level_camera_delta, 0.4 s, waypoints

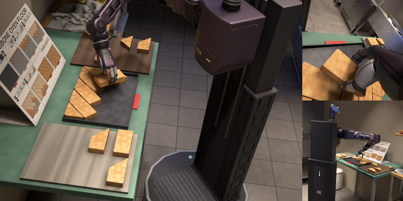R -84 999 1289, 0 100 0, 49 0 -87, 49, tips 13 9 105, 20 70 106, 5 70 105, -9 36 47, -18 35 43. Base. Camera 1876, 5 65 76, 100 -8 0

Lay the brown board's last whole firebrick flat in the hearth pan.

R503509471500480500485t501521497i499490499m500489498r500500500l501499501 B500500500
